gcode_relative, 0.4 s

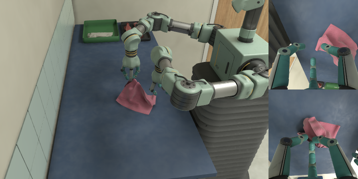R 541 -128 134, 0 0 -100, -81 59 0, 11, tips 0 -25 146, 8 0 142, -8 0 142. L 401 -17 128, -10 -19 -98, 88 44 -17, 51, tips 0 34 147, 29 -17 147, -28 -16 147. Base. Camera 660 934 874, -10 -79 -61, -99 13 0

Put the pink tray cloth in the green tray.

T1 G91 G1 X-0.1 Y0.5 Z0.1 A0.0 B0.0 C0.0 S0.0
T2 G91 G1 X17.2 Y10.4 Z-12.4 A-9.9 B3.3 C-5.7 S50.7
